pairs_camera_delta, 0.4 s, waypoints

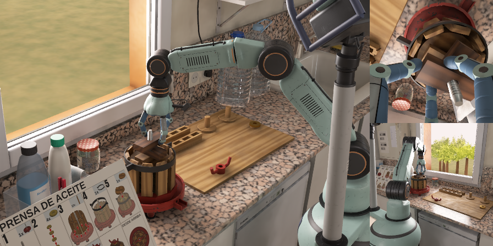R -88 44 1750, -6 90 43, -61 31 -73, 39, tips 0 -24 145, 26 15 146, -25 14 146. Base. Camera 1060, 4 -89 -45

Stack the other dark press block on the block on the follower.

position x=+0 y=+4 z=+2 rotation rx=+0.0 ry=+0.0 rz=+0.1 grip=-15 thumb thumb_x=+0 thumb_y=+3 thumb_z=-1 index index_x=-19 index_y=-3 index_z=-7 middle middle_x=+20 middle_y=-3 middle_z=-8 | base forward=+0 left=+0 turn_left=+0.0
